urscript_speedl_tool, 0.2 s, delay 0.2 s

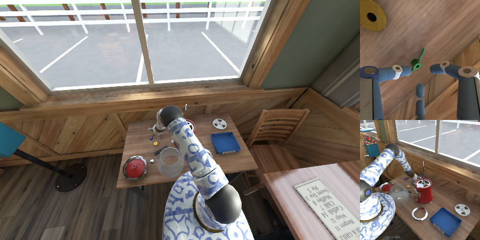R -197 838 614, -29 83 47, -41 -55 72, 44, tips 0 -28 133, 27 15 134, -27 16 134. Base. Head -7 49. Camera 882, 0 75 66, 100 0 0

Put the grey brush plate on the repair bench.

speedl(in_tool([-0.021, 0.045, -0.221, 0.00, -0.03, 0.01]), a=5)
rq_move(217)
set_thumb([0.000, 0.020, 0.002])
set_index([-0.015, -0.009, 0.000])
set_middle([0.014, -0.009, 0.000])
set_base([0.000, 0.000, 0.00])
set_head([0.00, 0.00])
